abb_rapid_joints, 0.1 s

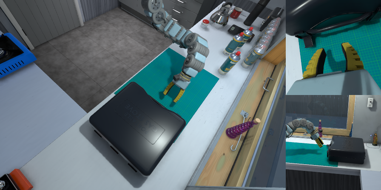R joints -62 7 -24 26 -80 -32 -140, 398 444 66, 57 -1 -82, 0 -100 1, 51. Torso joints 495. Camera 870 543 757, -46 -27 -85, -64 76 10
MoveAbsJ [-61.6,6.7,-24.2,26.4,-79.9,-31.6,-140.0], vmax, fine, tool0;
g_MoveTo 50.8;
Set_torso [495.0];

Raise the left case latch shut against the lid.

MoveAbsJ [-57.4,8.5,-24.1,23.0,-76.7,-31.6,-132.6], vmax, fine, tool0;
g_MoveTo 50.1;
